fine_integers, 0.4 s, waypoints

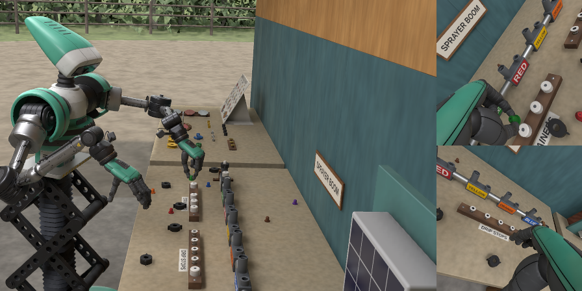R 450 -443 1029, 0 0 -100, 100 1 0, 96, tips 15 -12 123, 21 106 124, 4 106 125, -13 107 122, -28 104 102. L 540 -14 972, 0 0 -100, -96 30 0, 2, tips 15 -34 124, 16 -58 126, 7 -44 64, -10 -42 58, -22 -41 52. Base. Camera 962 -1809 1632, -17 94 -28, 98 19 4
44976,-44290,102908,-22094,-22297,-38,9600,1494,-1202,12307,2111,10564,12424,394,10633,12533,-1255,10668,12163,-2816,10436,10223,53973,-1429,97159,-18613,25265,1,193,1490,-3398,12405,1583,-5752,12556,658,-4430,6410,-1029,-4164,5756,-2151,-4097,5238,0,0,0

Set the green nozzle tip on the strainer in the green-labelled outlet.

44966,-44276,102928,-22095,-22301,-33,9600,1492,-1200,12307,2112,10562,12425,393,10631,12533,-1256,10666,12164,-2816,10434,10224,61406,4825,98402,-19264,24690,-20,0,1580,-4122,12215,1665,-5150,12304,648,-4418,6455,-1049,-4186,5727,-2112,-4094,5233,0,0,0
